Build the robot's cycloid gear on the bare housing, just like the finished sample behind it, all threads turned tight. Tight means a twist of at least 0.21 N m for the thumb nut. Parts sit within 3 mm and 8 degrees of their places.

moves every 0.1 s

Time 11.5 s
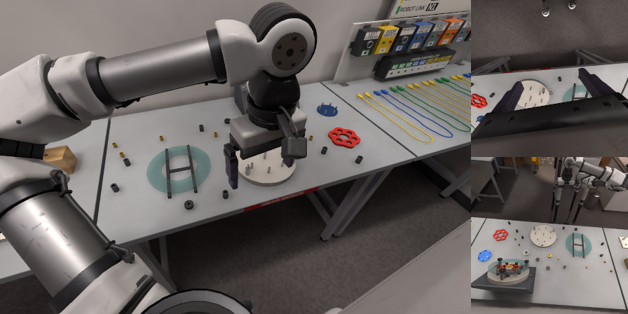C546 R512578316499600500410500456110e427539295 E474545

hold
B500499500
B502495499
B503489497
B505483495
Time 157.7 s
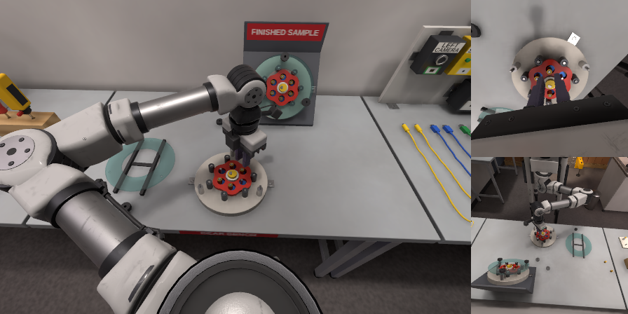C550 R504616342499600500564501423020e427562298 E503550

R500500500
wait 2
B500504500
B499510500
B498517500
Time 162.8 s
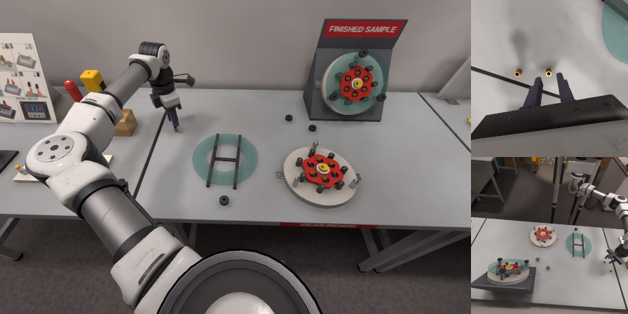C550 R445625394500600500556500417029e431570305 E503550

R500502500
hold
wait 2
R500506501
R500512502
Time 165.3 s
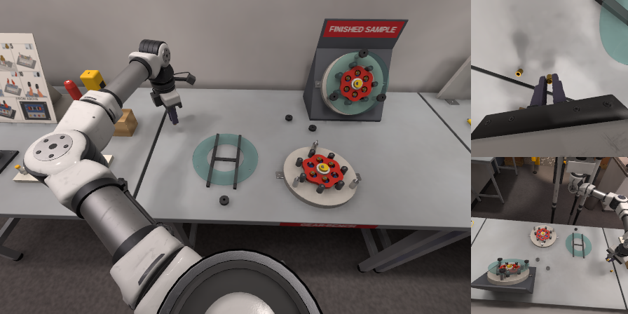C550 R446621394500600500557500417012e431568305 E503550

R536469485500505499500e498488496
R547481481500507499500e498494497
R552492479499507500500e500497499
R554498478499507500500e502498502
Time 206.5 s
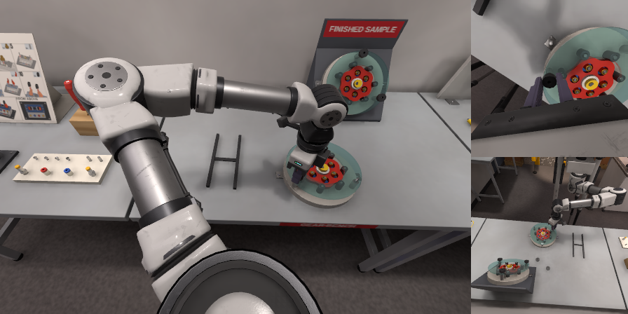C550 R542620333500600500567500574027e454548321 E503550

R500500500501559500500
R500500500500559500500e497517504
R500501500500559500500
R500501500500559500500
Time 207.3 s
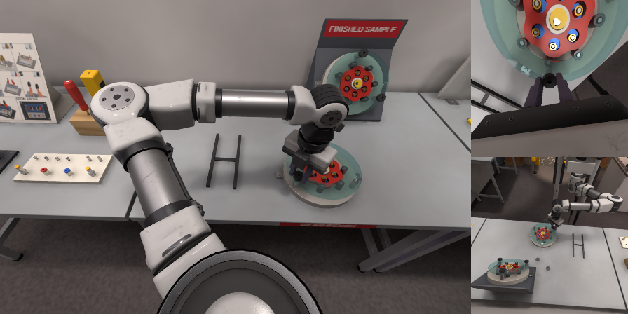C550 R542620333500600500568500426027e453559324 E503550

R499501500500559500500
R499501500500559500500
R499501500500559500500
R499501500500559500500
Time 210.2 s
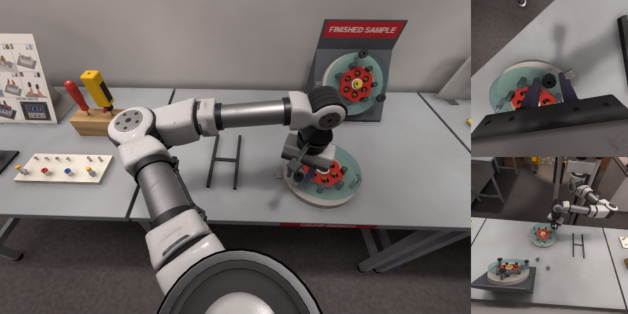C550 R542622333500600501405500530036e453574325 E503550

R500500500499440500500
R500500500499440500500
R500500500500441500500
R500500500500441500500
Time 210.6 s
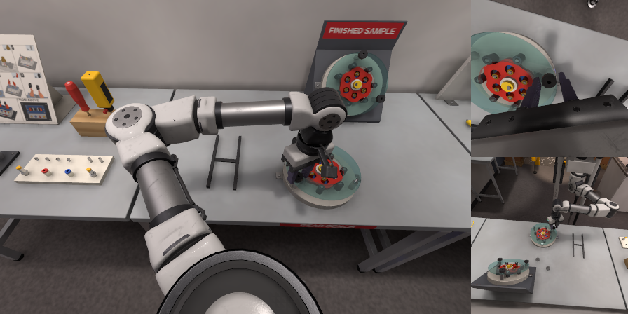C550 R542622333500600501414500449036e453571325 E503550

R500500500500441500500
R500500500500440500500
R500500500500441500500
R500500500500441500500
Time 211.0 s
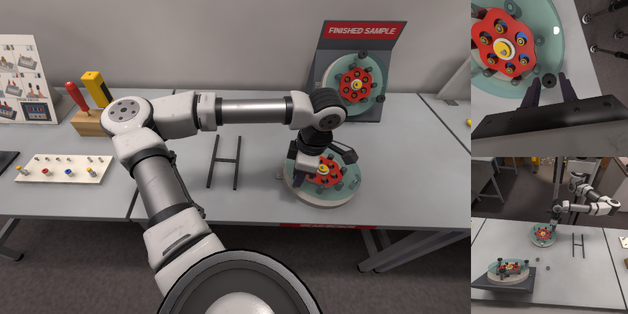C550 R542622333500600500480500402036e453567325 E503550

R500499500500441500500
R500500500500440499500
R500500500500440499500
R500500500499441500500e500493498
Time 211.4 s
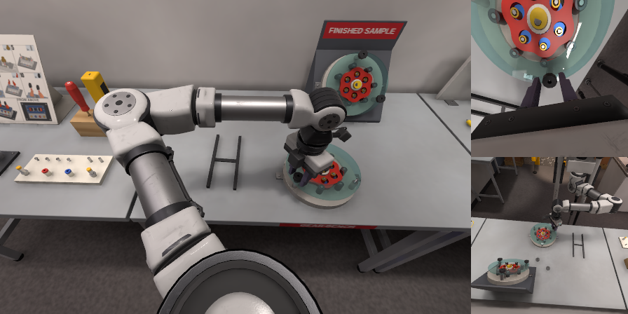C550 R542622333500600500560500420036e453562324 E503550

R500500500499441500500
R500500500500441500500
R500499500500441500500
R500499500500441500500
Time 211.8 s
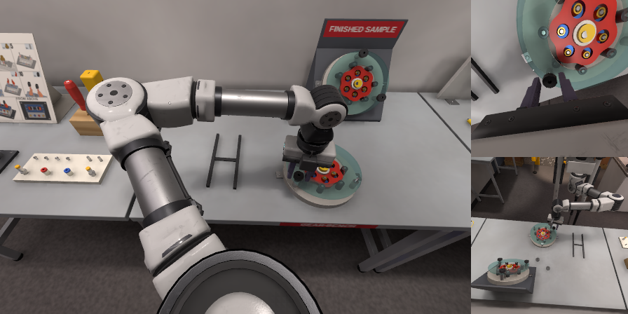C550 R542621333500600500599500490036e453556323 E503550

R500500500500440500500e502489498
R500500500500440500500
R501500500499441500500
R500500500499441500500
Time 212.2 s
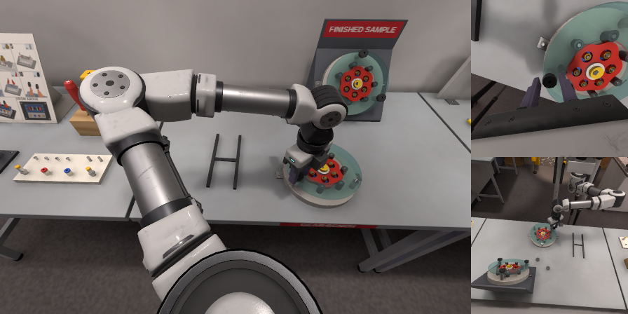C550 R542621333500600500574500567036e454551322 E503550

R500500500500441500500
R500500500500444500500
R500500500500464500500
R500500500500485500500
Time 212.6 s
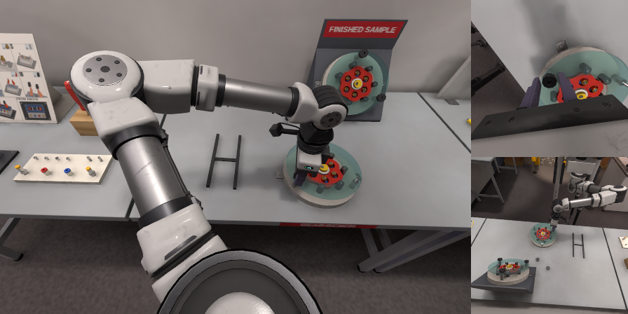C550 R542621333500600500520500598036e455545320 E503550

hold
R500500500500500500464
hold
hold
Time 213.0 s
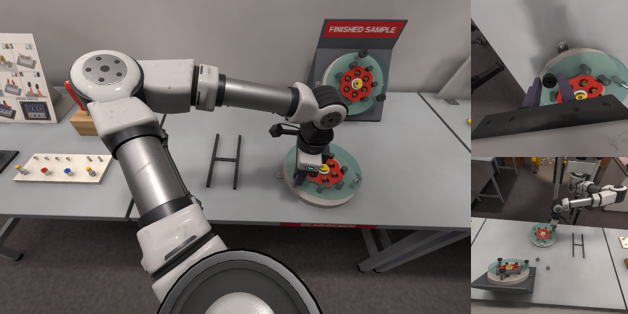C550 R542621333500600500520500598027e455544320 E503550

hold
hold
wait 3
R500500500500523500500
R500500500500547500500e496517504
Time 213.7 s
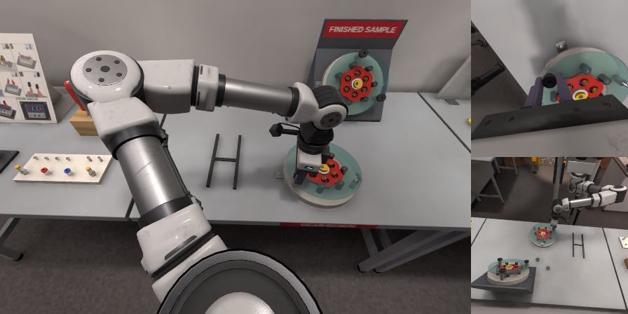C550 R542621333500600500521500598026e455545320 E503550

R500500500500559500500
R500500500500559500500
R500500500500559500500
R500500500500559500500
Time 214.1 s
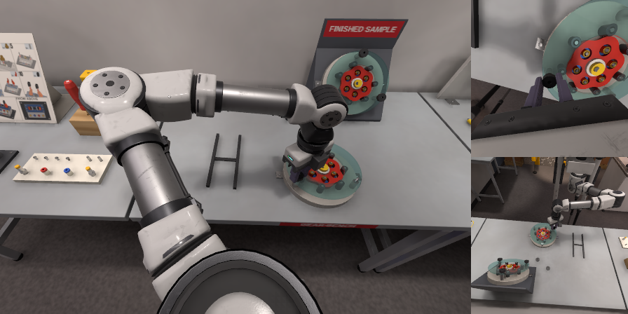C550 R542621333500600500590500543026e454552322 E503550

R500500500500560500500
R500500500500560500500
R499500500501559500500
R499500500501559500500e499517503
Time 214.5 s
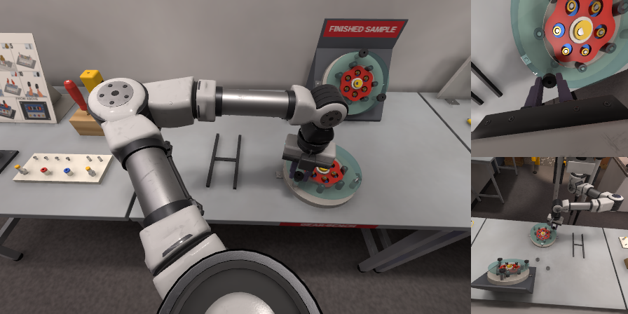C550 R542621333500600500592500462026e453557323 E503550

R499500500500559500500
R500500500500560500500
R499500500500560500500
R499500500500559500500
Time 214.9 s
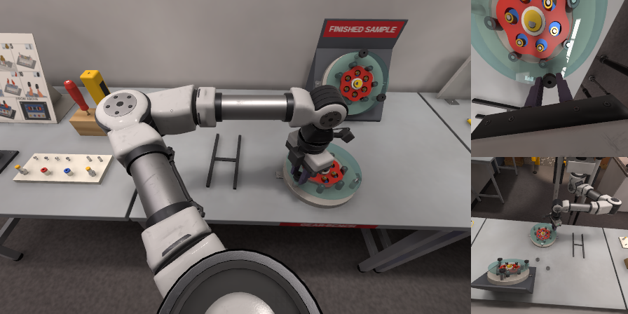C550 R542621333500600500533500406026e453563324 E503550

R499500500500559500500
R499500500500559500500
R499500500500560500500
R499500500501560500500
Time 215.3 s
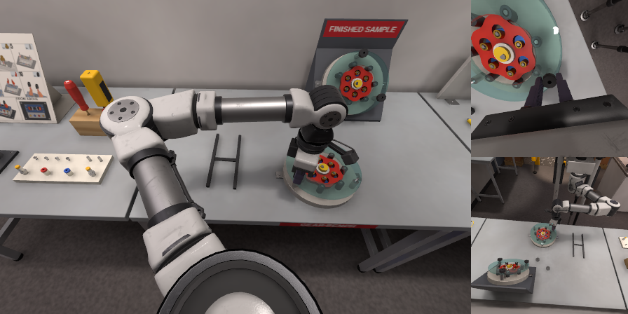C550 R542621333500600500462500407026e453567325 E503550

R499500500501559500500
R499501500500559500500
R499501500500560500500e501511501
R499501500500560500500
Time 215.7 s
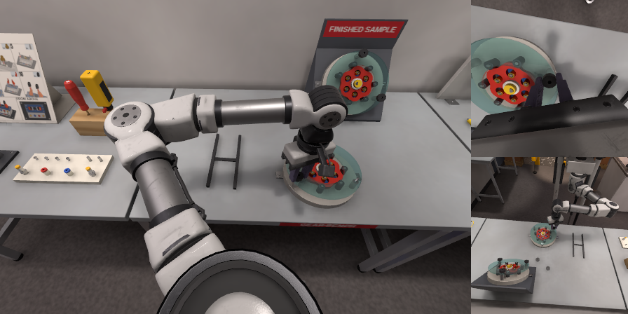C550 R542621333500600500403500476026e453570325 E503550

R499501500500559500500
R499501500500559500500
R499501500500560500500
R499501500501560500500
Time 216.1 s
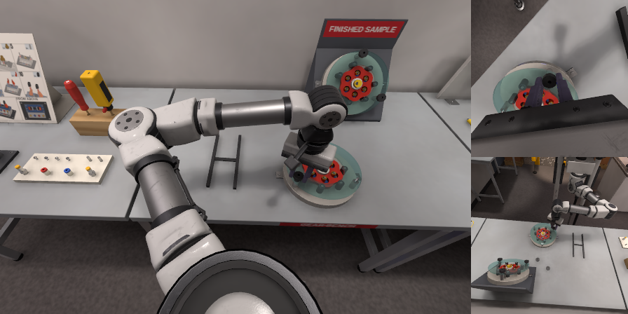C550 R542621333500600500417500556026e453573326 E503550

R499501500500559500500
R499501500500555500510
R499501500500536500500e500507500
R499500500500515500500
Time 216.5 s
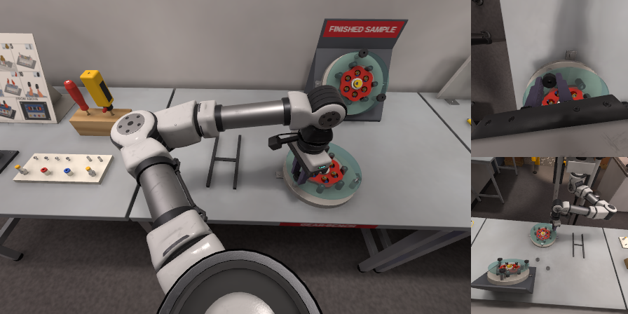C550 R542621333501600500475500597026e453576326 E503550

hold
R500500500
hold
hold
hold
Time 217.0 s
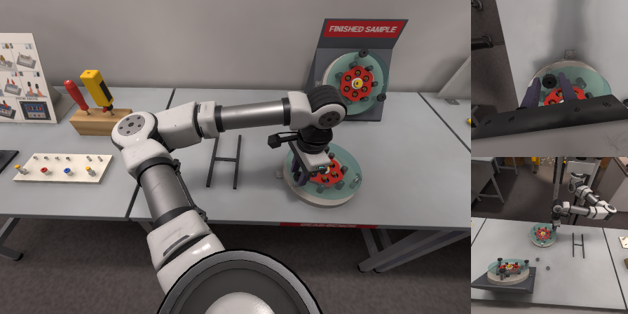C550 R542621333500600500477500597036e454576326 E503550

R500500500500477500500
R500500500500454500500
R500500500500442500500
R500500500500441500500e501496500
